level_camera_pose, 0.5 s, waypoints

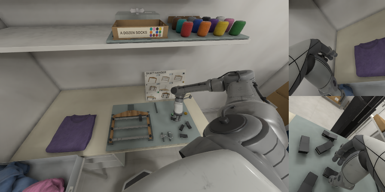R 278 715 442, 0 100 -1, -22 -1 -98, 36, tips 14 25 134, 26 77 136, 7 76 136, -11 43 71. L -605 362 92, 0 100 0, 48 0 -88, 104, tips 9 10 133, 25 -112 135, 6 -113 135, -11 -113 131. Base. Head -29 46. Camera 1534, 0 72 70, 100 0 0
R569679360500600499478499402036t500500500i500500500m500500500r500500500 L349591273500600500548500412104t500500500i500500500m500500500r500500500 B500500500 E500500

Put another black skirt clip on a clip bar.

R569686361500600499478499403017t502508500i500488499m500488499r500500499
